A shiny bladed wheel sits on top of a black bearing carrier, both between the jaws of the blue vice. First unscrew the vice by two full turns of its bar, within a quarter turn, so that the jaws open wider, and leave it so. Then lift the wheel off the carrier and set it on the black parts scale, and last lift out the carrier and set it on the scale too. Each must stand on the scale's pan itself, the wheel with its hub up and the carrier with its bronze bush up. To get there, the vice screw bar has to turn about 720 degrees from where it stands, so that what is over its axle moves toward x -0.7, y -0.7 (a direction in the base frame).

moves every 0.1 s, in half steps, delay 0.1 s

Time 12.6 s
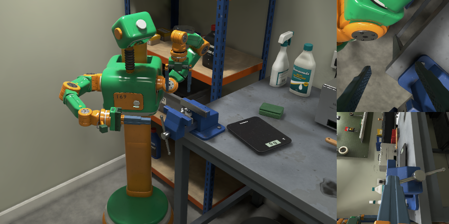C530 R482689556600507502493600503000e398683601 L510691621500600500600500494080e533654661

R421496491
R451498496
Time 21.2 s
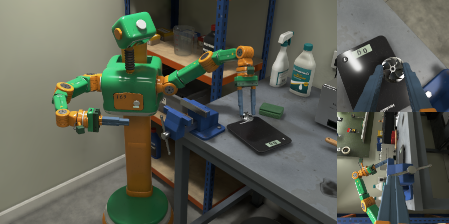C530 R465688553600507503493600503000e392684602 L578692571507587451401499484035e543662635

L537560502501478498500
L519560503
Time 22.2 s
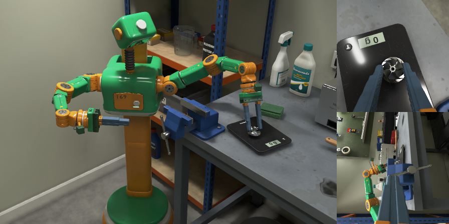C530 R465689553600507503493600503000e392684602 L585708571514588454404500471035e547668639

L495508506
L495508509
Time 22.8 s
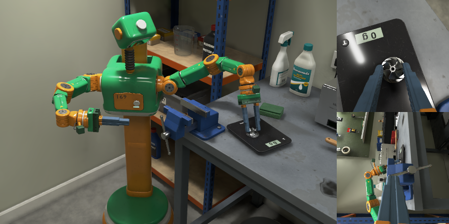C530 R465688553600507503493600503000e393684602 L584711572514587454404500471035e548669643

L497504503
L497498503
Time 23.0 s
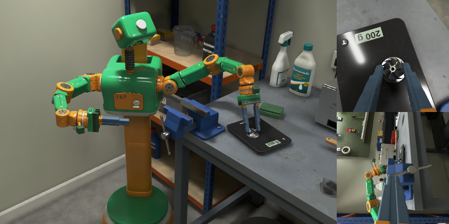C530 R465688553600507503493600503000e393684602 L584711572515587453404500471035e548669643

hold
hold
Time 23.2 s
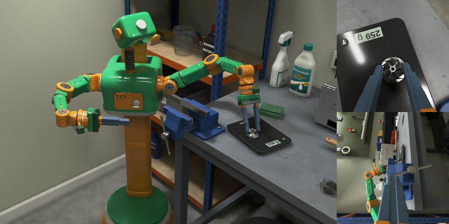C530 R465689553600507503493600503000e393684602 L584711573514587454404500471035e548669643

hold
hold
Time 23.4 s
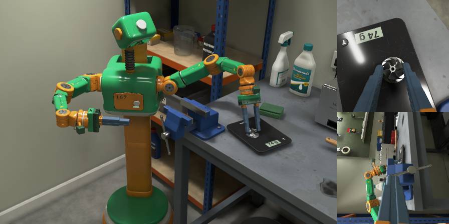C530 R466689553600507503493600503000e393684602 L584711572514588454404500471035e548669643

hold
L497500503498500499517
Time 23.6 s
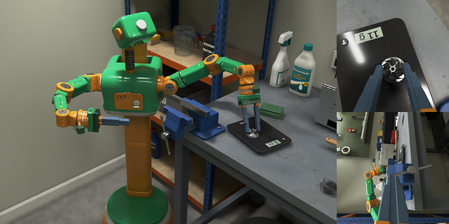C530 R465689553600507503493600503000e393684602 L584711572514587454404500471035e548669643

hold
hold
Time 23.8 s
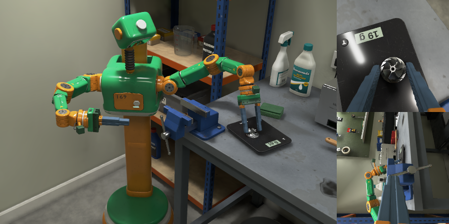C530 R465689553600507503493600503000e393684602 L584711572515587453404500471052e548669643

hold
L497484503
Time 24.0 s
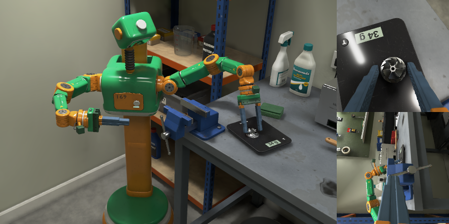C530 R465688553600507503493600503000e393684602 L584711573515587453404500471052e548669644

L499456504
L489432504500506500500
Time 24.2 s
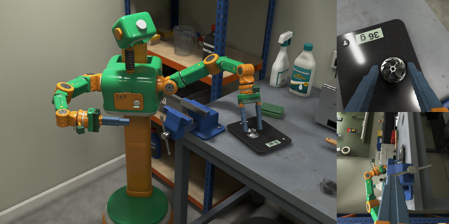C530 R466689553600507503493600503000e393684602 L584709573514587453404500470052e548668643

L472424502500514500500
L456430502500524500500
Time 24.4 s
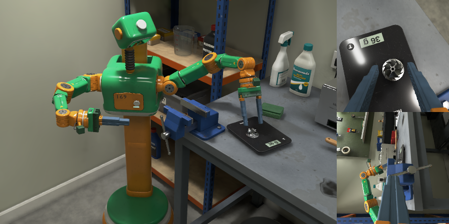C530 R466689553600507503493600503000e393684602 L583701573513587453404500473052e547666641

L442446504500530500500
L434456504500536500500
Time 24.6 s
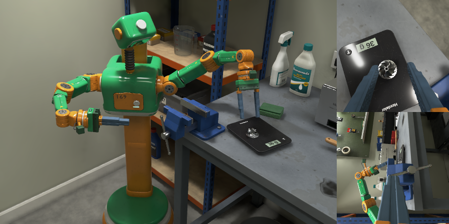C530 R465689553600507503493600503000e392684602 L578694573509587452402500482052e544663639

L432462506501538498500
L431466507501536498500
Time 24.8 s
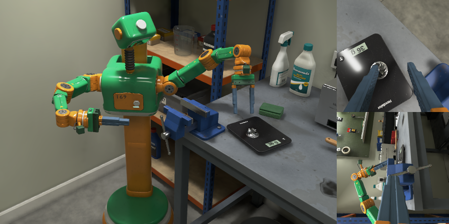C530 R465689553600507503493600503000e393684602 L571690573503587452400500495052e543661639

L428470508502536501500
L427474509502538501500
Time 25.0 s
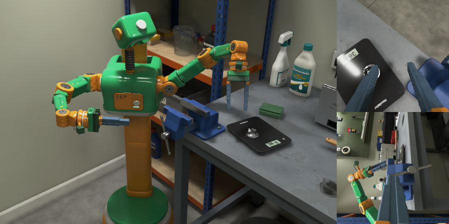C530 R465689553600507503493600503000e393684602 L564686573497588452400501508052e541660639

L427478509503538500500
L427480512503536500500
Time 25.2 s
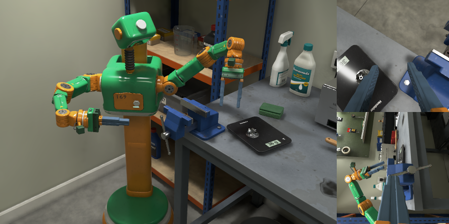C530 R465689553600507503493600503000e393684602 L557683574491588454402501521052e540658639

L426484514503536500500
L426488514502538501500
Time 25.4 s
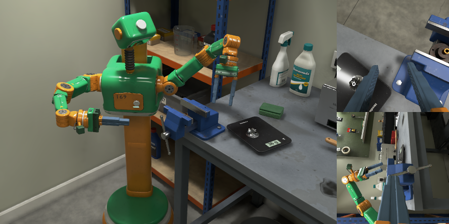C530 R465689553600507503493600503000e393684602 L550681575486589456406501534052e539657639

L424490512502538501500
L423494514503538500500
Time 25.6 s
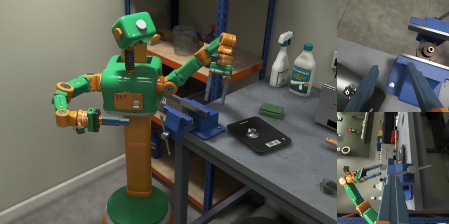C530 R465689553600507503493600503000e393684602 L542680576480589459411501546052e538656639

L423498517501536498500
L423500517501536498500
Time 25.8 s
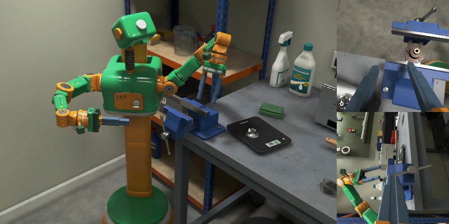C530 R465689553600507503493600503000e393684602 L534680577475590463418501557052e537656639

L423502517503536500500
L437504515503530500500
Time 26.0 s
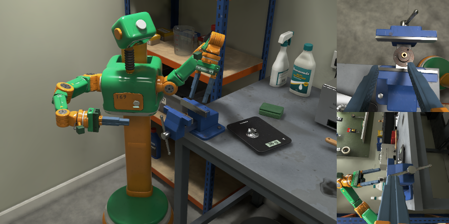C530 R465688553600507503493600503000e393684602 L526680579472590467426502567052e537655640

L465504510502516501500
hold
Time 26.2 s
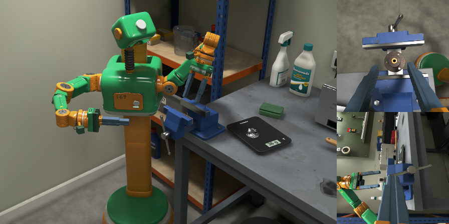C530 R465689553600507503493600503000e393684602 L521680580469591471433501574052e536654640

L497500503
hold
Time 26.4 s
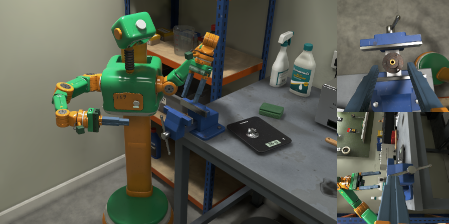C530 R465689553600507503493600503000e393684602 L520680580468590471433501575052e536654640

L496512499
L492536494
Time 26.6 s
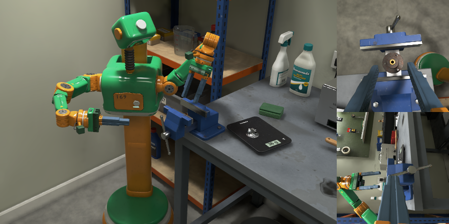C530 R465688553600507503493600503000e393684602 L520680580468590471433500575052e536654640

L491554492
L491558492
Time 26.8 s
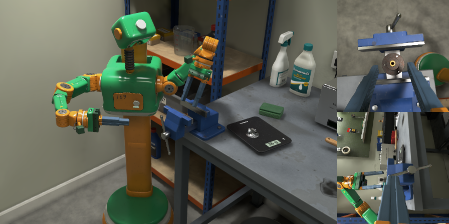C530 R465689553600507503493600503000e393684602 L519685579468590471434500575052e538656640

L490554494
L488552495
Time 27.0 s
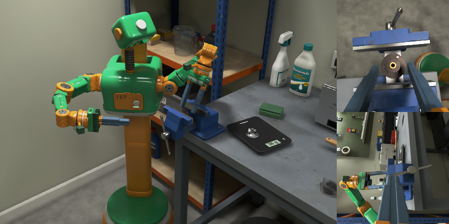C530 R465689553600507503493600503000e393684602 L519692578468590471434500575052e540658642

L490544497
L494532498
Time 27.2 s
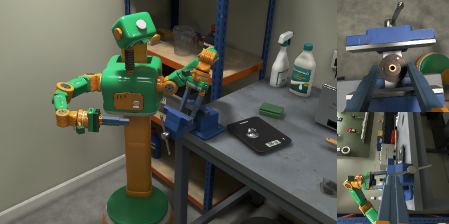C530 R465689553600507503493600503000e393684602 L517697577468590471434500575052e542660642

L496518499
hold
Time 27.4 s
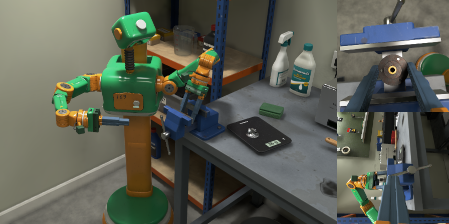C530 R465689553600507503493600503000e393684602 L517700576468590471434500575052e543661642

hold
L499498504500500500492
